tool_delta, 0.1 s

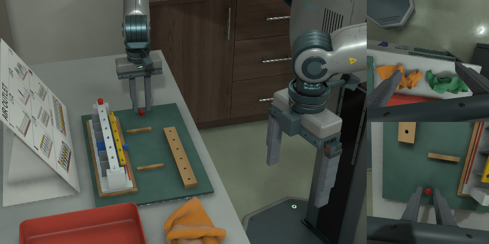R -132 915 1403, 0 100 0, -97 0 -24, 28. L 210 679 793, 0 100 0, 52 0 -86, 128. Base. Camera 958, 0 57 82, 100 0 0

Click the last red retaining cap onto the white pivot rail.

R499500510500500500500 L500500500500500500500 B500500500
